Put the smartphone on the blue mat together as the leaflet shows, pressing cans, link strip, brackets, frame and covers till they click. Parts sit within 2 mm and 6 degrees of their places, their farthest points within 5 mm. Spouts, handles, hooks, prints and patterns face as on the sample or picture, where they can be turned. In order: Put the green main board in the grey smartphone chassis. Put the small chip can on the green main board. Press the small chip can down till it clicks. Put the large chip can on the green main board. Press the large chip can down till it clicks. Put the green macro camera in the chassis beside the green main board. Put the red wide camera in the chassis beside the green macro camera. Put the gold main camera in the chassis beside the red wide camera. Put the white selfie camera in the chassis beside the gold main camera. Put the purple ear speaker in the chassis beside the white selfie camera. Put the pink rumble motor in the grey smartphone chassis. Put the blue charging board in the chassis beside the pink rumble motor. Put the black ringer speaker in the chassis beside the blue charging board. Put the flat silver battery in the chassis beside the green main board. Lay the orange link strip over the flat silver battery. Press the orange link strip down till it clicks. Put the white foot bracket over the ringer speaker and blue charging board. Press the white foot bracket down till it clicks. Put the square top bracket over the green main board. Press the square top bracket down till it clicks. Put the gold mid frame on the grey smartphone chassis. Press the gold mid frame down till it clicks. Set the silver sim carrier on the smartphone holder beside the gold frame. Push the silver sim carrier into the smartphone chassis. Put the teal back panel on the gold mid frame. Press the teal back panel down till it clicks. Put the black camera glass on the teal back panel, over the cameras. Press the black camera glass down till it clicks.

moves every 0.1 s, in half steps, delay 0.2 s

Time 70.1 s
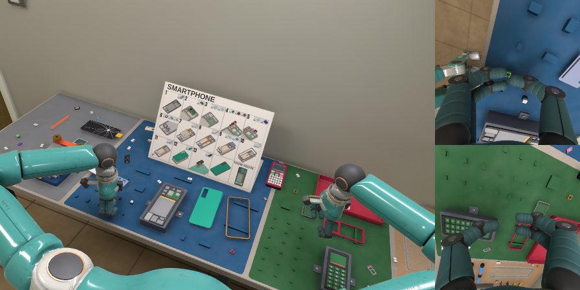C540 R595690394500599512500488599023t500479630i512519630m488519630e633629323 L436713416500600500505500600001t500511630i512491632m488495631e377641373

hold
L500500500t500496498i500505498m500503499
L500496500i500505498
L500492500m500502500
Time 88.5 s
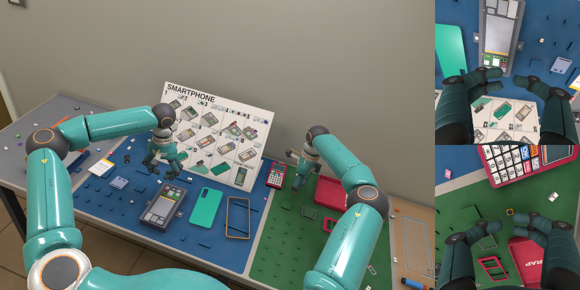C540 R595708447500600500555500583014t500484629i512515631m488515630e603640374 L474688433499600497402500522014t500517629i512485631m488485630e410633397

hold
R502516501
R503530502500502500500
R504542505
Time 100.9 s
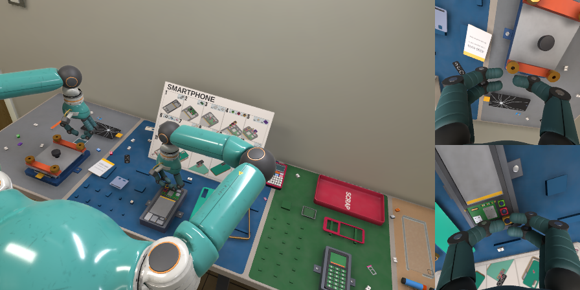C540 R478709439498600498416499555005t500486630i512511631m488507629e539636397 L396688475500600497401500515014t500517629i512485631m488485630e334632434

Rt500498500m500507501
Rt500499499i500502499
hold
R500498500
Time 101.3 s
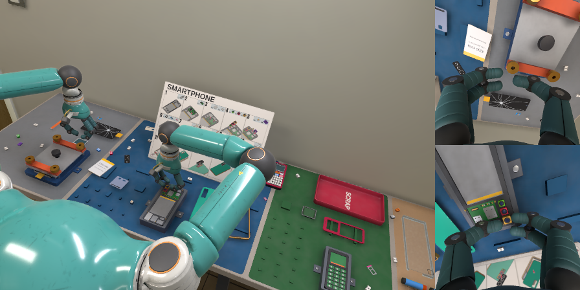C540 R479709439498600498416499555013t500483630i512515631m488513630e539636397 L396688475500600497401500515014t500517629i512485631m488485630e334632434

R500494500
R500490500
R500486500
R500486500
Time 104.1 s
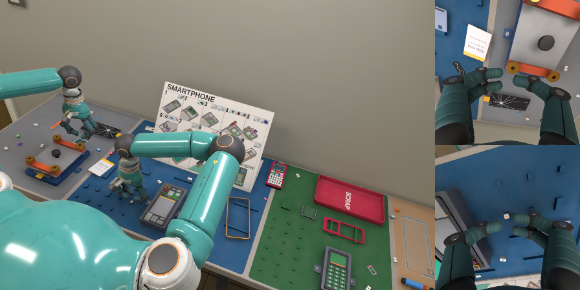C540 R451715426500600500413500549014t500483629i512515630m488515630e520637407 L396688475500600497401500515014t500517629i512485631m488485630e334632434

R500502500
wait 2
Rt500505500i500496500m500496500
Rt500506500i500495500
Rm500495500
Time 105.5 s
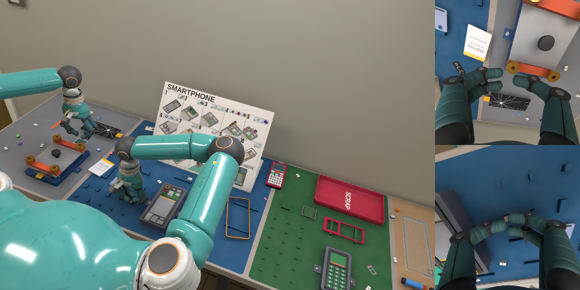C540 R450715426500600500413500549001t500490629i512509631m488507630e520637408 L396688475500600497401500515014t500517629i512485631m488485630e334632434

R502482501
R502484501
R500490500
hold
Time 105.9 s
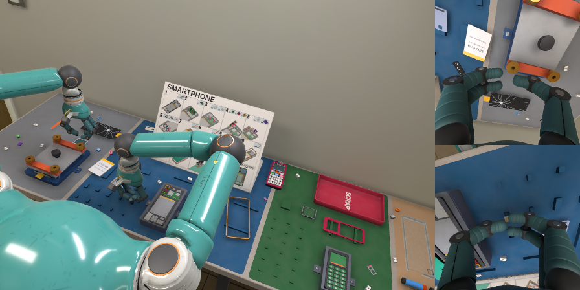C540 R450711426500600500413500549000t500490629i512509631m488505629e520635407 L396688475500600497401500515014t500517629i512485631m488485630e334632434

hold
R502484501e499482497
R506468501500504500500e505474491
R522464506500524500500
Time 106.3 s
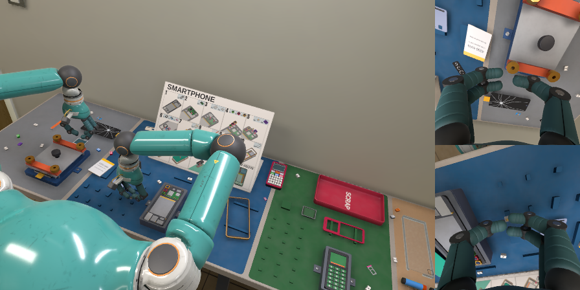C540 R451709426500600500413500549000t500490629i512509631m488505629e520633407 L396688475500600497401500515014t500517629i512485631m488485630e334632434

R540468511500548500500
R555480517499572502500
R563490518499588502500e544486472
R570498519499594502500e546486469
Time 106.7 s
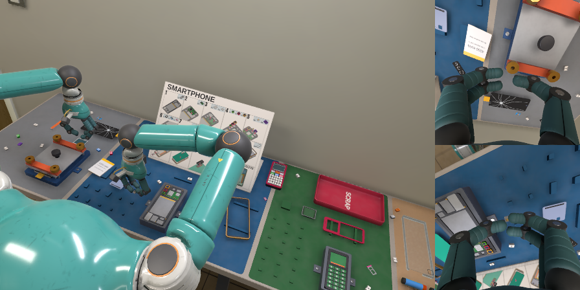C540 R457703428500600500429500570000t500490629i512509631m488505629e527629402 L396688475500600497401500515014t500517629i512485631m488485630e334632434

R570500522499596502500e544488468
R569502521499596502500
R567502520497594501500
R559508518499584502500
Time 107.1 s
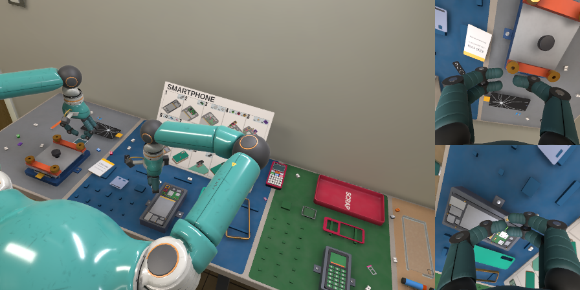C540 R472702432499600500493500600000t500490629i512509631m488505629e536627396 L396688475500600497401500515014t500517629i512485631m488485630e334632434

R551518515500570500500e523498481
R532526509500540500500
R513528505500514500500
R503520502
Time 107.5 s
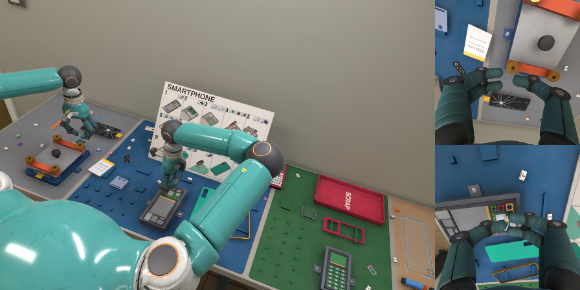C540 R484705436499600501549500587000t500490629i512509631m488505629e542627392 L396688475500600497401500515014t500517629i512485631m488485630e334632434

hold
R500500500
hold
hold
R500502500499500497500
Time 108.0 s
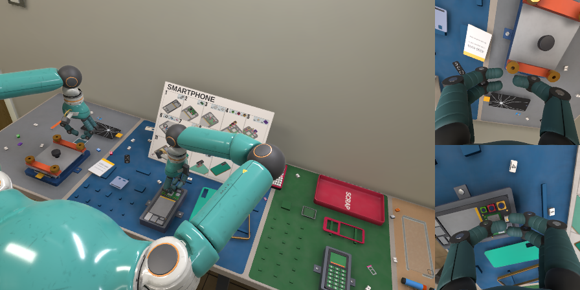C540 R485708436499600501551500586000t500490629i512509631m488505629e542629392 L396688475500600497401500515014t500517629i512485631m488485630e334632434

hold
R500504500499500497500
R500506500
R500508500
hold
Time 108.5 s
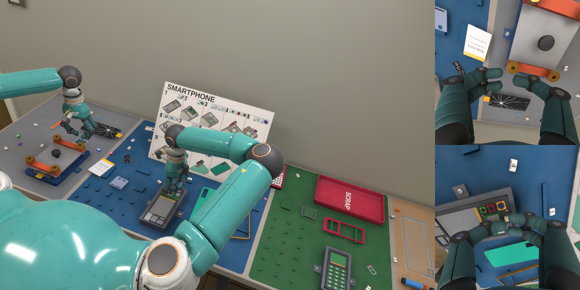C540 R485709436501600500551499586000t500490629i512509631m488505629e541629393 L396688475500600497401500515014t500517629i512485631m488485630e334632434

hold
R500502500
hold
hold
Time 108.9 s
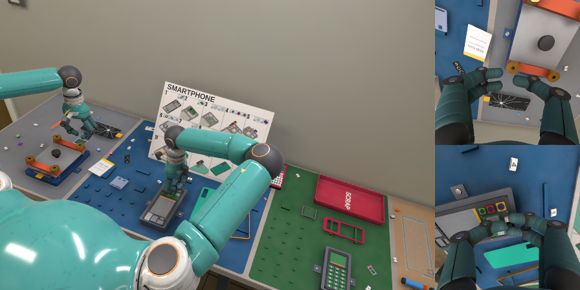C540 R485710436500600500551500586000t500490629i512509631m488505629e541629393 L396688475500600497401500515014t500517629i512485631m488485630e334632434

Rt500502499
Rt500501500i500498499
Rt500499500i500501500
Rt500498500i500502500m500502500
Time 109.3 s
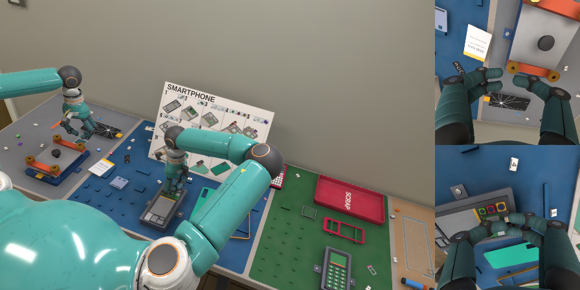C540 R485710436500600500551500586000t500490629i512509631m488505629e541629393 L396688475500600497401500515014t500517629i512485631m488485630e334632434

Rt500497500i500504500m500504500
Rt500495500i500505500m500508501
Rm500508501
Rt500497500
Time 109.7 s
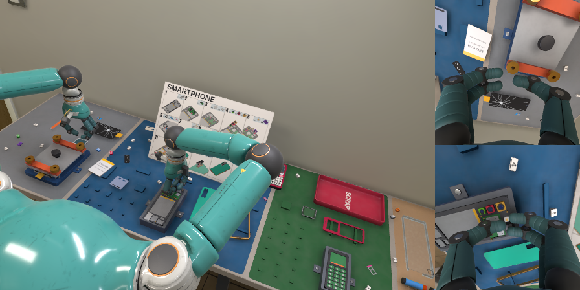C540 R485710436500600500551500586005t500488630i512512631m488508629e541629393 L396688475500600497401500515014t500517629i512485631m488485630e334632434

hold
hold
hold
R500498500
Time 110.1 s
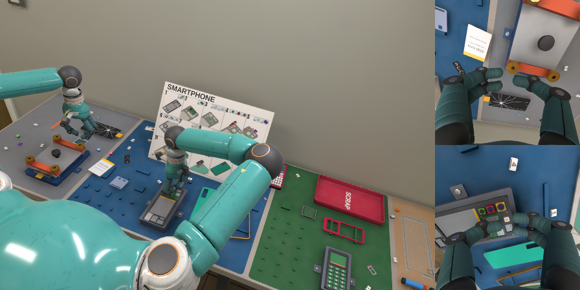C540 R485710436500600500551500586013t500484629i512515631m488515630e541629393 L396688475500600497401500515014t500517629i512485631m488485630e334632434

R501494498
R500488500
R500484500
R500486500
hold
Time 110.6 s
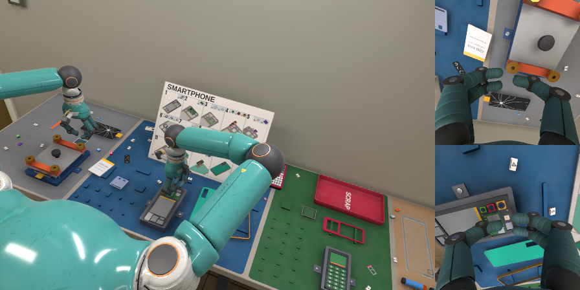C540 R485707436500600500551500586013t500484629i512515631m488515630e541628392 L396688475500600497401500515014t500517629i512485631m488485630e334632434

hold
R502498501 L497500501
R507486500 L485502503
R519472499 L464502507
R550468497500502500500 L436502512
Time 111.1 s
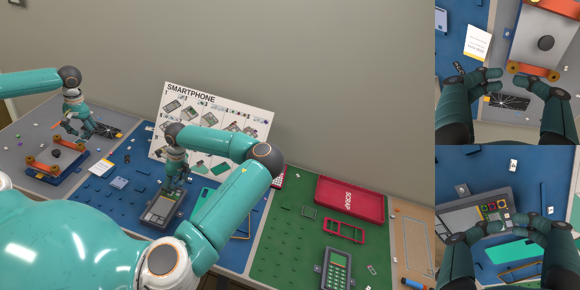C540 R485706436500600500551500586013t500484629i512515631m488515630e542627392 L396688475500600497401500515014t500517629i512485631m488485630e333632434

R582470494500504500500 L412504516
R602474492500504500500e553492436 L398506520
R608478493500504500500e546490436 L396506521
R608480493498504499500 L396506521502500501500
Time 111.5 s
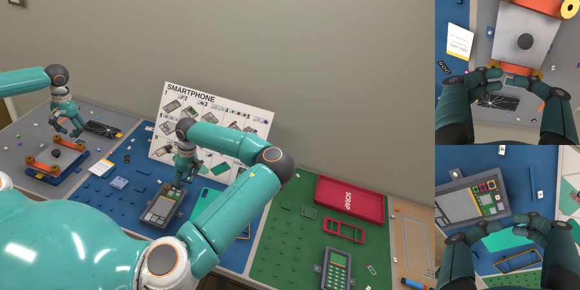C540 R502699435500600500553500585013t500484629i512515631m488515630e551625381 L377689478500600498401500515014t500517629i512485631m488485630e325633426

R608480493498504499500 L396506521
R605482494501504498500 L397506519
R608480493501504498500 L397506519
R605480494500504500500 L398508520
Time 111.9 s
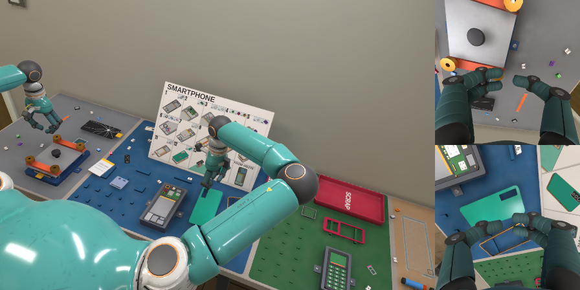C540 R522695434500600500555500583013t500484629i512515631m488515630e560626368 L357690482500600499401500515014t500517629i512485631m488485630e318633418

R598482494500504500500e515498462 L401516519502500501500
R575488494 L419542516
R548490497501502498500 L443564511
R523496500 L472562505
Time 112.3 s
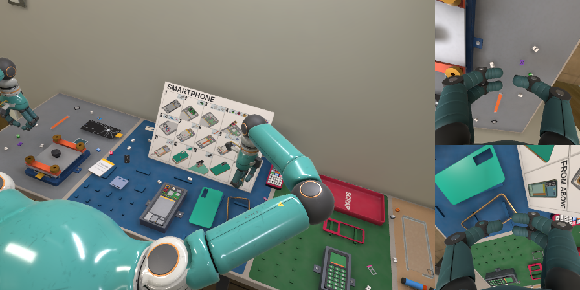C540 R545691432500600500557500582013t500484629i512515631m488515630e564626360 L335694487500600500401500515014t500517629i512485631m488485630e315633415

L492544502
L500522500
hold
hold
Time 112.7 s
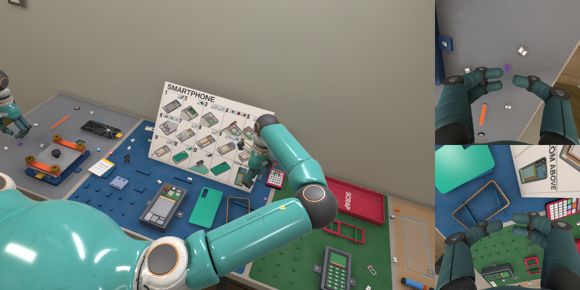C540 R549690432500600501558500582013t500484629i512515631m488515630e564626359 L329706488500600500401500515014t500517629i512485631m488485630e315635415

L501514505501496498500
L503530511501490498500
L505540512500488500500
L506544510500490500500
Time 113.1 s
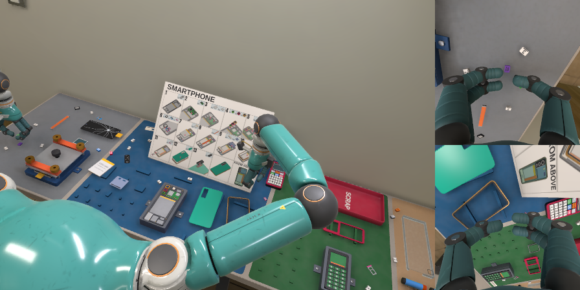C540 R549690432500600501558499582013t500484629i512515631m488515630e564626359 L330709489500600500401500512014t500517629i512485631m488485630e316636417

L501536505500494500500e509504512
L501522503
hold
hold
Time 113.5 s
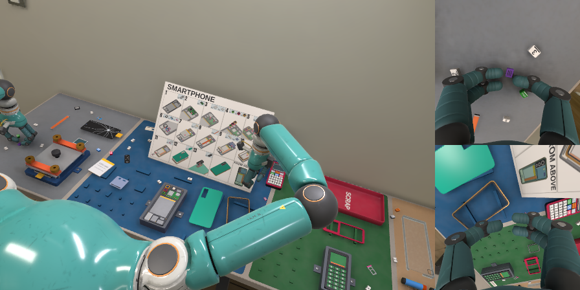C540 R549691432500600500558499582013t500484629i512515631m488515630e564627359 L330716491500600500400500506014t500517629i512485631m488485630e318638420

L498502499i500499500
Lm500499501
hold
L500506500
L500508500
Li500499501
Lm500499502
Lt500499501
hold
Lt500496500i500503501m500503501
L498502499t500495500i500504501m500504501
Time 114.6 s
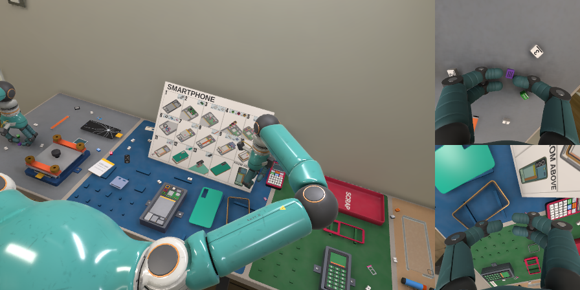C540 R549690432500600501558499582013t500484629i512515631m488515630e564627359 L330716491500600500400500506014t500516629i512485630m488485630e318638419

L496498500i500505500m500505500
L496496500t500496500i500505500m500505500
Lt500497500i500505500m500505500
Lt500502500i500500499m500505500
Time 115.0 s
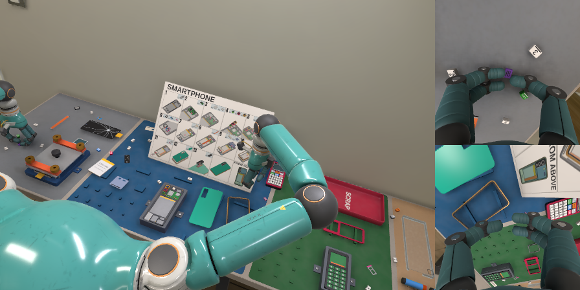C540 R549690432500600500558499582013t500484629i512515631m488515630e564627359 L330716490500600500400500506005t500512630i512489631m488490630e317637419

Lt500500499i500502499m500502500
Lt500498498i500503498m500500499
Lt500495498i500504499m500501499
Lt500496498i500504498
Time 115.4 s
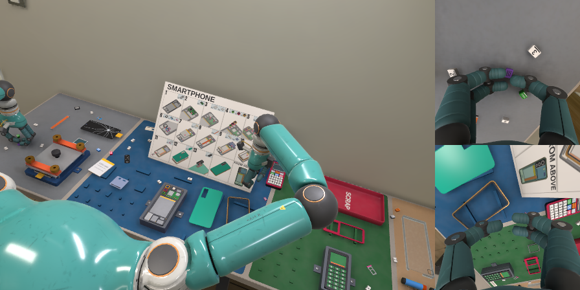C540 R549690432500600501558499582013t500484629i512515631m488515630e564627359 L330716490500600500400500506003t500512630i512490631m488493630e317637419

hold
L500498500i500505497
L500492500
L500486500
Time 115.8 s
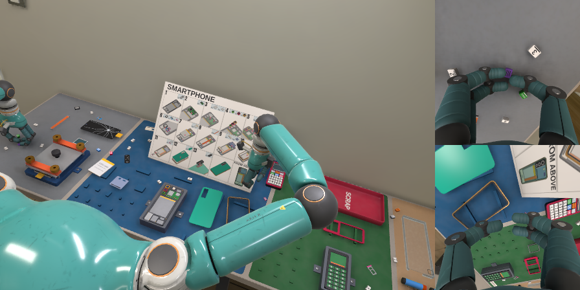C540 R549690432500600501558499582013t500484629i512515631m488515630e564627359 L330715490500600500400500507002t500511630i512489632m488494630e318637419

L500484500
L499482502
L499482502
L500490500
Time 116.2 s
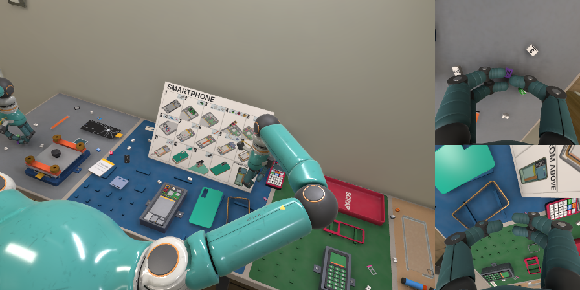C540 R549690432500600501558499582013t500484629i512515631m488515630e564627359 L330712490500600500400500507002t500511630i512489632m488494630e317637419

hold
hold
hold
L500484500
L502462501
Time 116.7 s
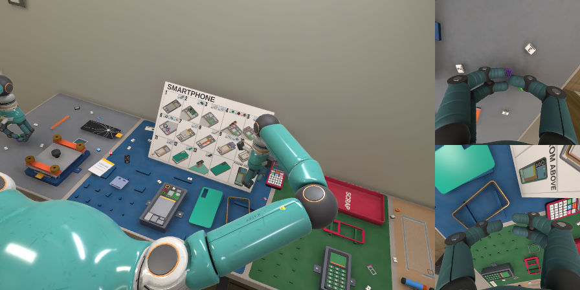C540 R549690432500600501558499582013t500484629i512515631m488515630e564627359 L330711490500600500400500507002t500511630i512489632m488494630e317636418

L507436500
L519418495500502500500
L549432482500514500500
L578458473499526502500
